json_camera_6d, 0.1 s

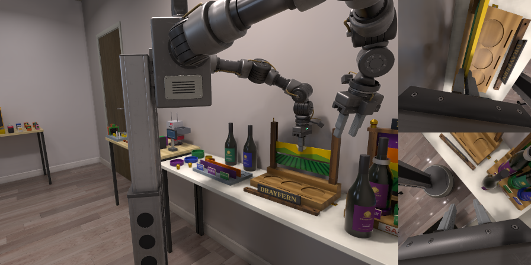R 427 -1 706, -3 86 51, 98 -7 19, 40. L 519 83 1230, 4 98 19, -77 15 -62, 5. Base. Camera 542, -4 -98 -19
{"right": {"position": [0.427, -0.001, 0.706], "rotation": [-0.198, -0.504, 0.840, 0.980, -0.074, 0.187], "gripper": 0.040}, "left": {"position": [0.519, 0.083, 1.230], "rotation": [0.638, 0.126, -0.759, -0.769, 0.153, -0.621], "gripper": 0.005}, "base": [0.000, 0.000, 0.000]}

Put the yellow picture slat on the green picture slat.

{"right": {"position": [0.426, 0.000, 0.706], "rotation": [-0.198, -0.504, 0.840, 0.980, -0.074, 0.187], "gripper": 0.040}, "left": {"position": [0.519, 0.093, 1.232], "rotation": [0.638, 0.126, -0.759, -0.769, 0.153, -0.621], "gripper": 0.005}, "base": [0.000, 0.000, 0.000]}
